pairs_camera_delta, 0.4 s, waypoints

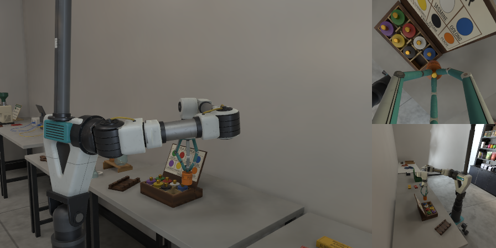R 6 208 1476, 0 99 16, 90 7 -43, 11, tips 0 -11 198, 10 6 199, -11 6 199. Base. Camera 610, 1 -99 -16

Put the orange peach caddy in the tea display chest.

position x=-61 y=+10 z=+3 rotation rx=-0.2 ry=-0.1 rz=+0.4 grip=-11 thumb thumb_x=+0 thumb_y=+14 thumb_z=-5 index index_x=-20 index_y=-11 index_z=-9 middle middle_x=+19 middle_y=-11 middle_z=-9 | base forward=+0 left=+0 turn_left=+0.0
